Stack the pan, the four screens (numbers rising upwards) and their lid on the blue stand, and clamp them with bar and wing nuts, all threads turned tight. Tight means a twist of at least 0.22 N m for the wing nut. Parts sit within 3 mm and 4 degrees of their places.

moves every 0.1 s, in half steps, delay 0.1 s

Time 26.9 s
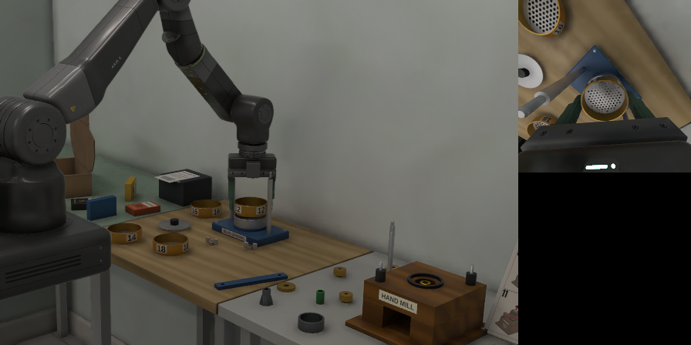C515 R498651731500600500600500509080e449521698

R499510498
R499512498
R499512498
hold
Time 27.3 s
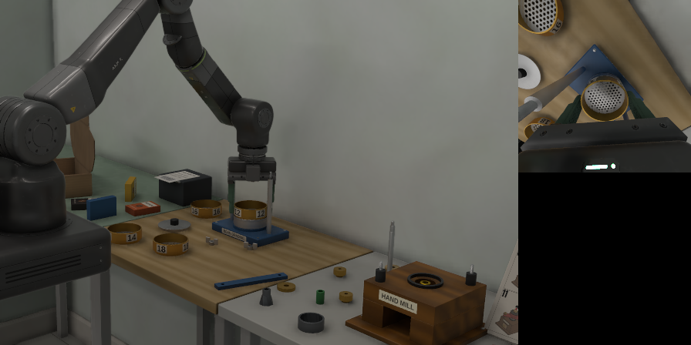C515 R498654731499600500600501509080e450523699

hold
hold
R500500500500500500519
hold
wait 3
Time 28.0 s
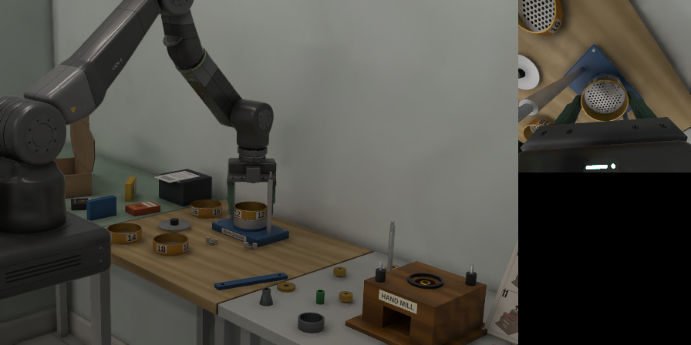C515 R498655731499600500600501509099e450523700

hold
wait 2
R499482498
R496460498
R489432498
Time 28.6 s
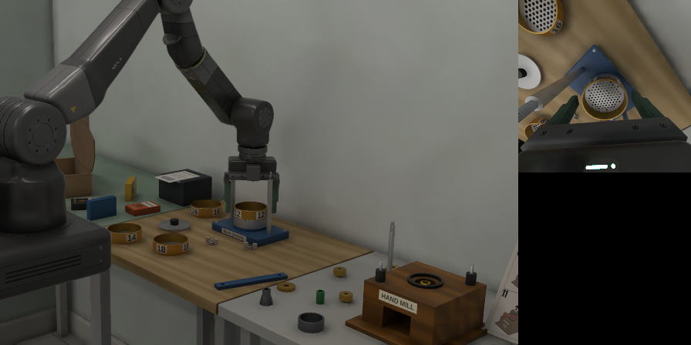C515 R498650731500600500600500509099e448520698

R477416494
R451424487
R424446483
R407480482
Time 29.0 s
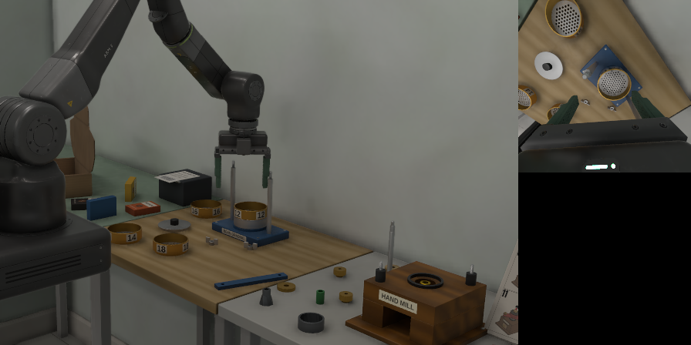C515 R488635729500600500600500509099e438507691

R399508480500500500500
R398522478
R399526477
R400528479
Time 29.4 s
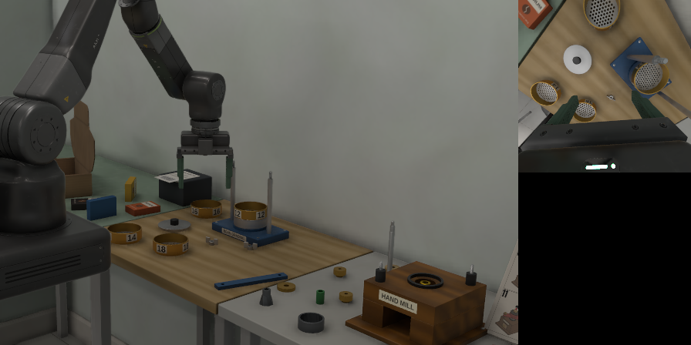C515 R465639724500600500600500509099e427502692

R400528479
R399526477
R399526477
R400528479
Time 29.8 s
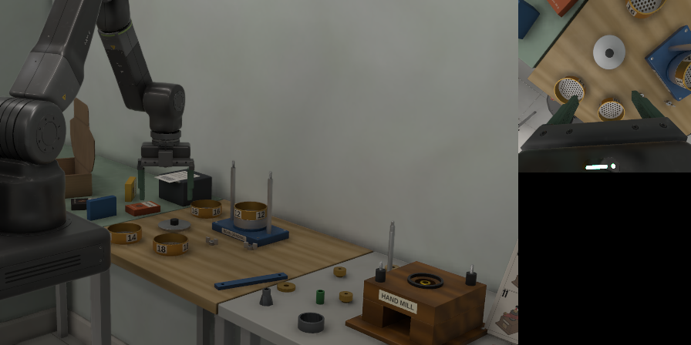C515 R443645719500600500600500509099e416501695

R403530480
R421536482
R445540486
R471534492
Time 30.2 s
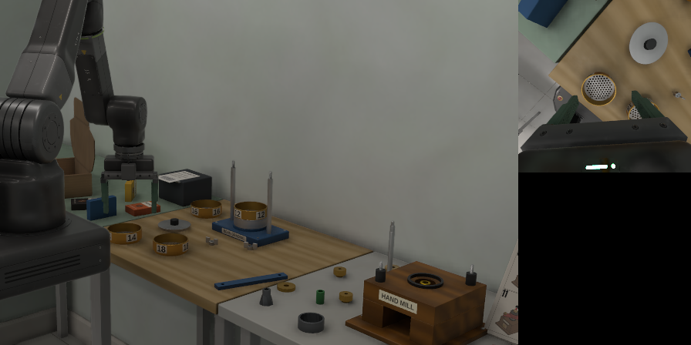C515 R426653716500600500600500509099e407505703

R491524497
R499512498
hold
hold
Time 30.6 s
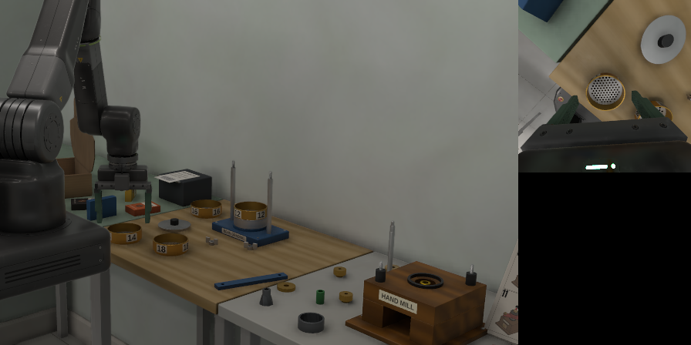C515 R425657715500600500600500509099e406508706

hold
hold
R502500496
hold
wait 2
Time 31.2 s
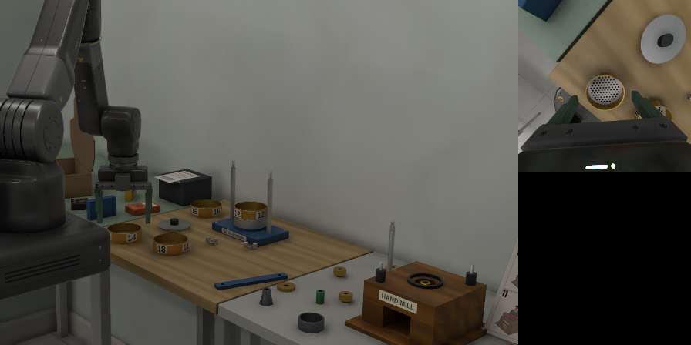C515 R425657715500600500600500509099e407508706

R501508497
R501520497
R502528499
R502530499
R501524497
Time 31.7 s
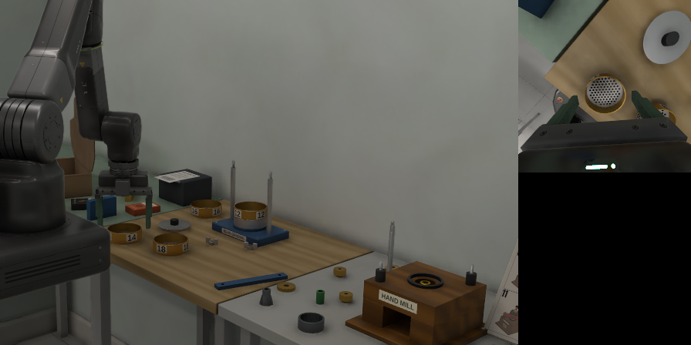C515 R425662715500600500600500509099e408513711

R499516498
R499508498
hold
hold
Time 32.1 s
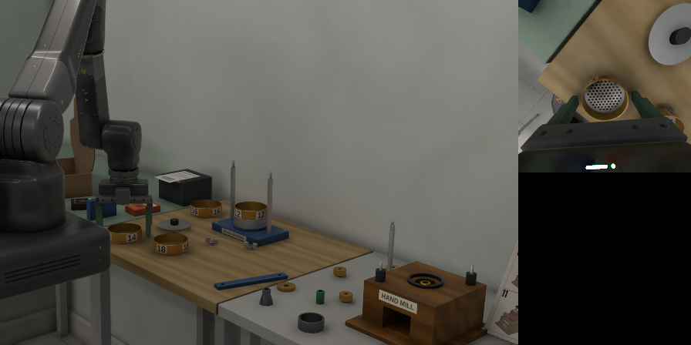C515 R425665715500600500600500509099e408515713

R502498499500500500460
R502498499500500500460
R499498498502500499460
hold
R499500498500500500460
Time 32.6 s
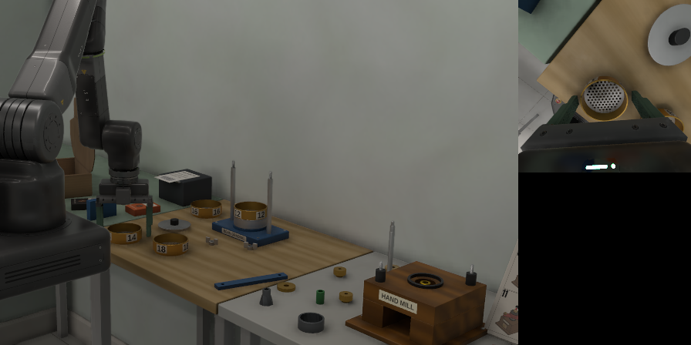C515 R425665715500600500600500509086e408515713

R501500497500500500460
R501500497500500500490
R501500497500500500490
R499500498500500500490
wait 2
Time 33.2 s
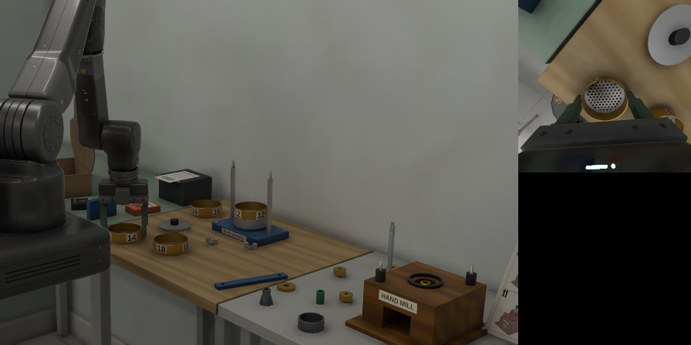C515 R425665715500600500600500509079e408515713

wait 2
R502482499
R503462498
R512434497
R527414497
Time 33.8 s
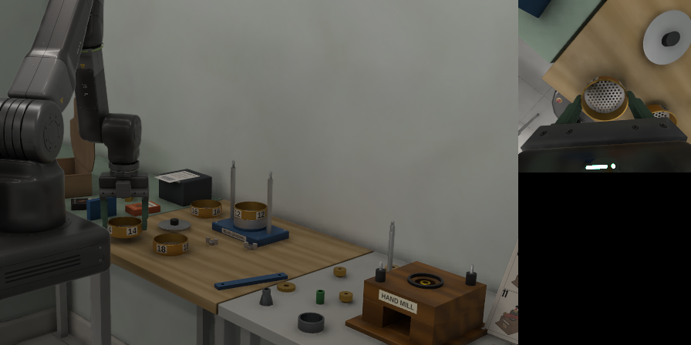C515 R426657715500600500600500509079e408508706

R550418496
R573434495
R592458498
R600478497
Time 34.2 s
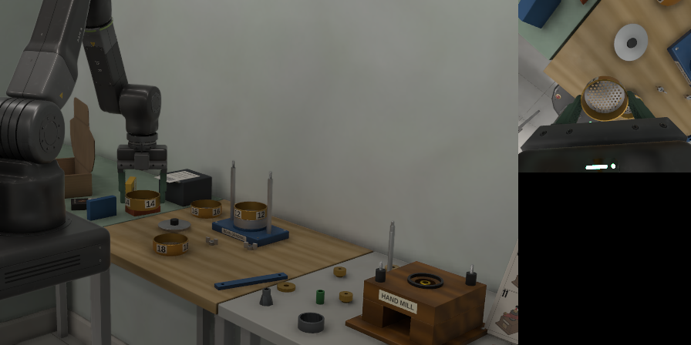C515 R441642715500600500600500509079e415498692

R606490498
R607494499
R605496503
R602496510
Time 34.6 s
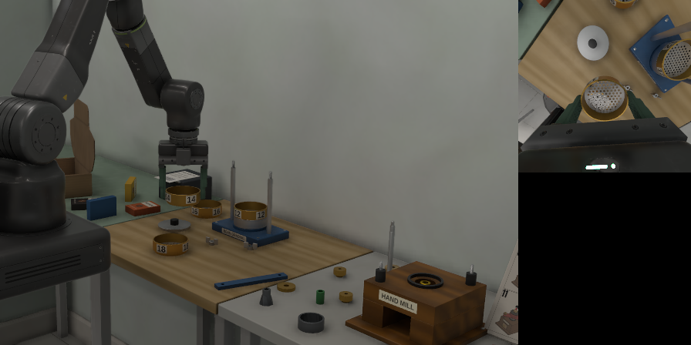C515 R465641715499600500600501509079e429501689

R601494520
R601494530
R594494541
R587498549
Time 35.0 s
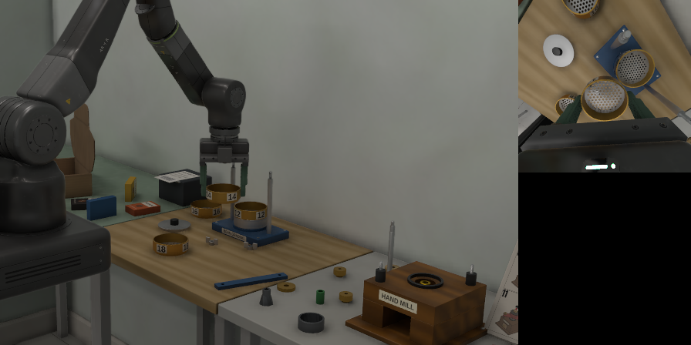C515 R487640722500600500600500509079e440508691

R568510546
R546524537
R521526522
R504520507
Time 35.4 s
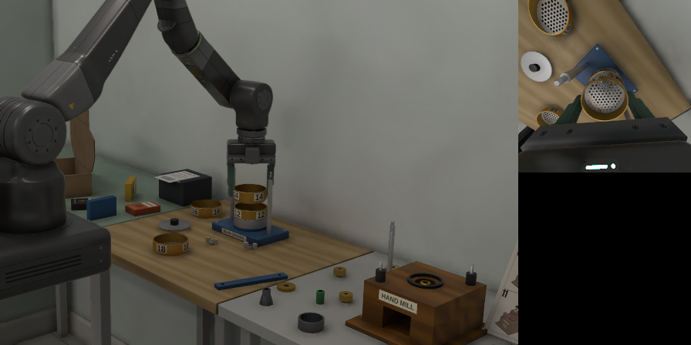C515 R498644731500600500600500509079e447517696

R499510498
hold
hold
hold
R497504499
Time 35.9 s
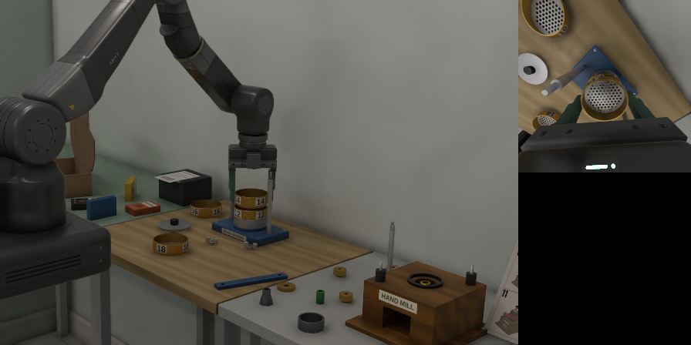C515 R498646731500600500600500509079e447518696

R497510499
R499512498
R499512498
hold
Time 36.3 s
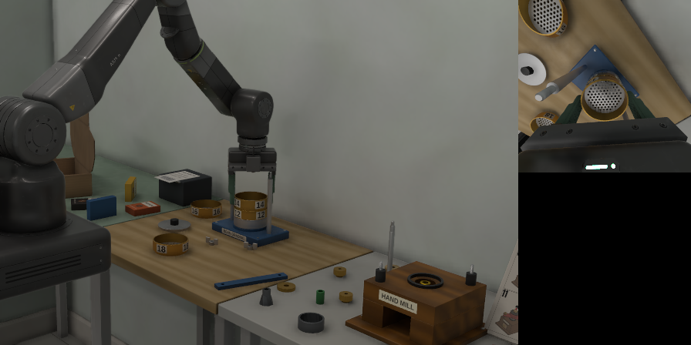C515 R498649731500600500600500509079e448519697

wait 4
R497502499
hold
hold
hold
R499502498500500500519
hold
hold
hold
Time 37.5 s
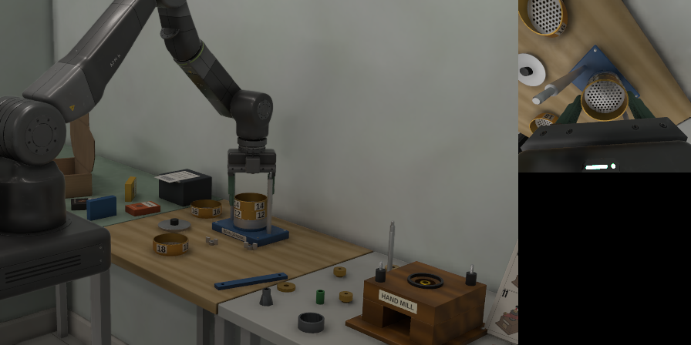C515 R498649731500600500600500509079e448519697

hold
hold
hold
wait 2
R499482498
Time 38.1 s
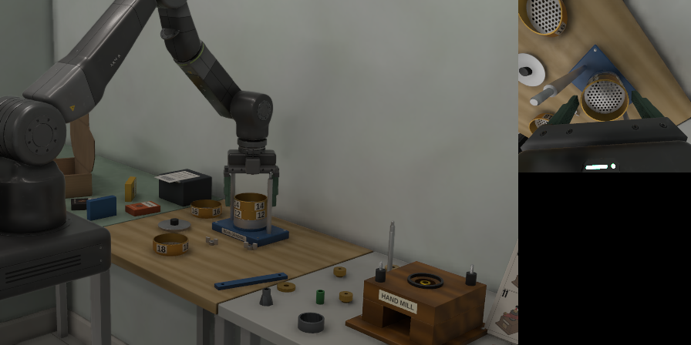C515 R498649731500600500600500509098e448519697

R498464501
R490442511
R479430526
R462452548
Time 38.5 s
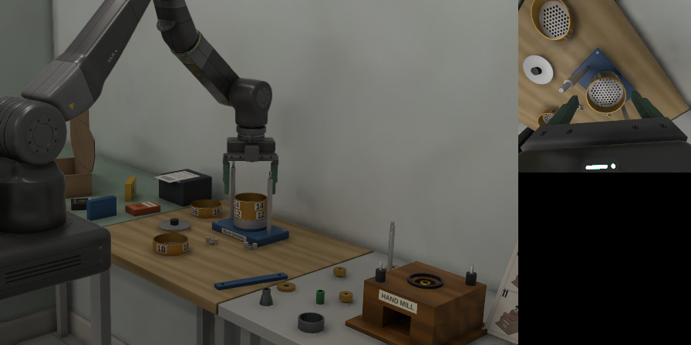C515 R496638733500600500600500509098e443513695

R447488568
R439510578
R439516578
R440520577
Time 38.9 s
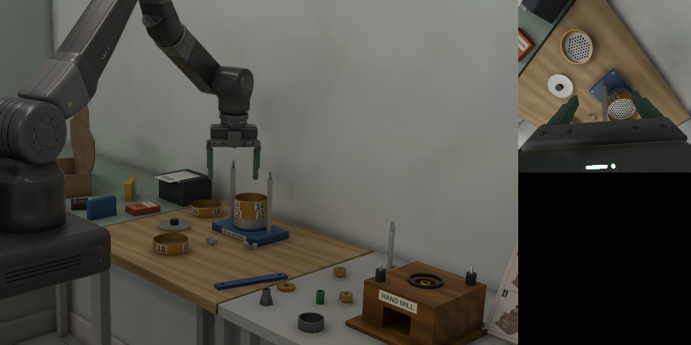C515 R483638750500600500600500509098e435515703

R439522575
R443536570
R453550559
R470560539
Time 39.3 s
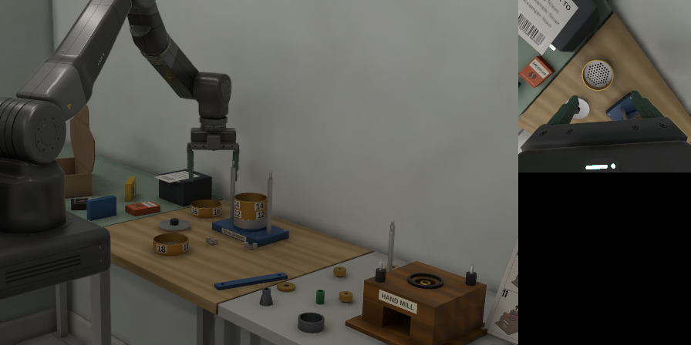C515 R471646765500600500600500509098e429524713

R484560520
R494544506
R497524499
R501510497
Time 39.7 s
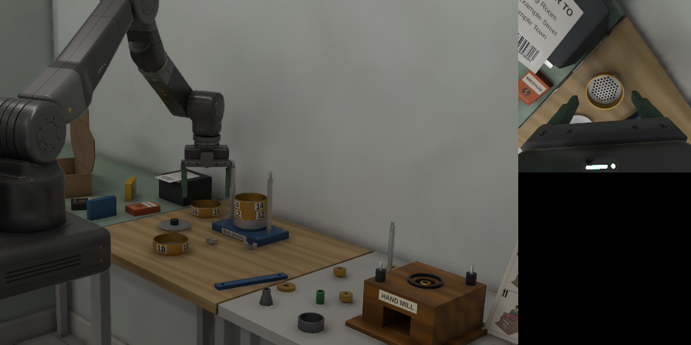C515 R469656768500600500600500509098e429530718

R501502497
hold
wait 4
R501496497
hold
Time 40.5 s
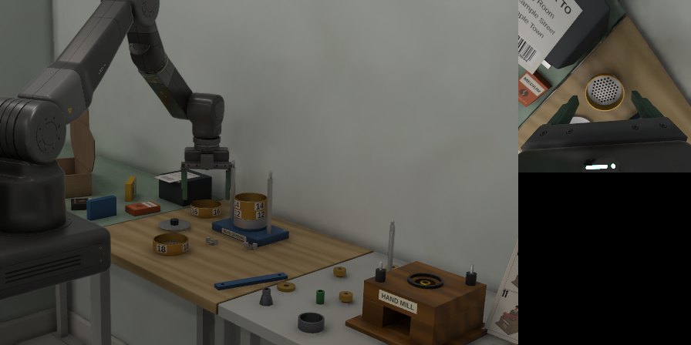C515 R469657768500600500600500509098e429531718

hold
hold
R499508498
R501520497
R501528497
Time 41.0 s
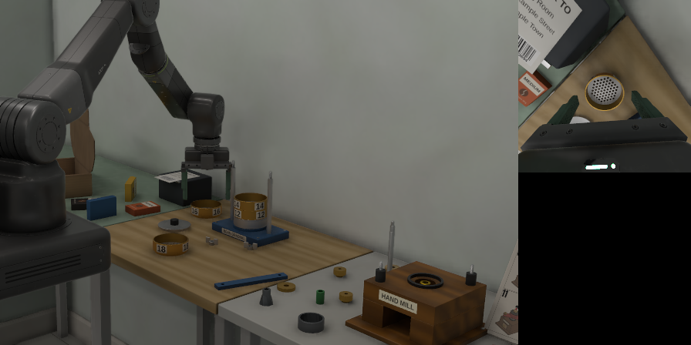C515 R469658768500600500600500509098e430532719

R499528498
R499524498
R499516498
R501508497
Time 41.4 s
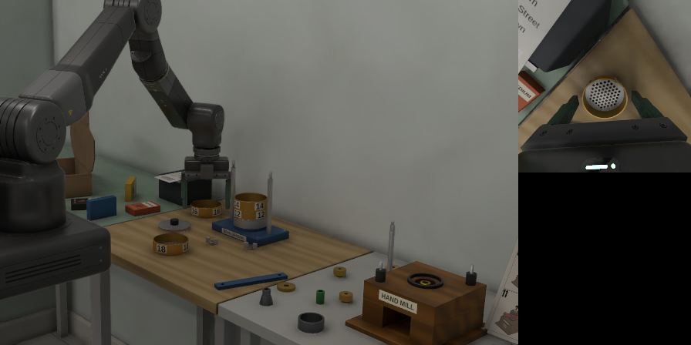C515 R469664768500600500600500509098e431536721

hold
hold
R499498498500500500460
R499498498500500500460
R499498498500500500460
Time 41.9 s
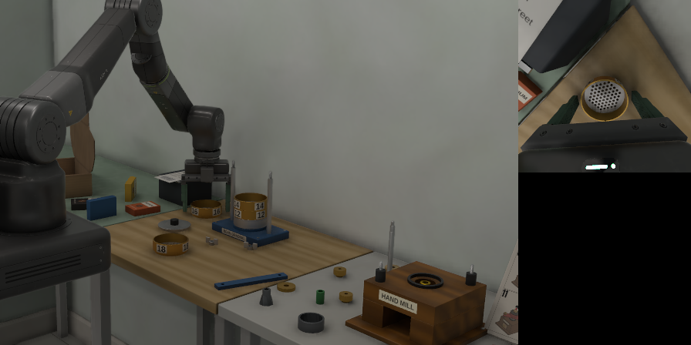C515 R469665768500600500600500509098e431536721

R501498497500500500460
R501498497500500500490
R499498498500500500490
R499498498500500500490
hold
